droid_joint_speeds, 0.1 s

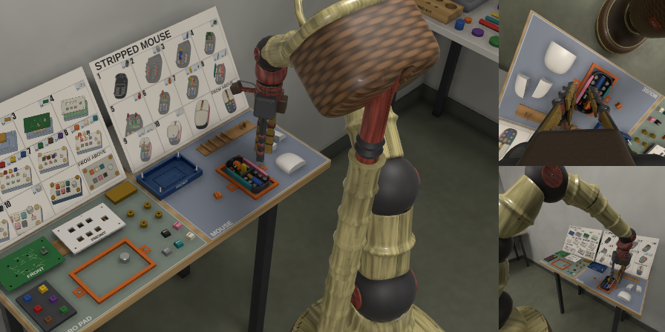R joints 14 16 23 87 4 59 121, 594 -127 72, -6 7 -100, -68 73 9, 30. Torso joints 46. Base. Camera -541 790 1327, 59 -46 -67, -57 -82 6

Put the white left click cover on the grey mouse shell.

[-0.02, 0.11, -0.04, -0.14, -0.16, 0.12, -1.33, 0.47, 0.000, 0.000, 0.000, 0.00]
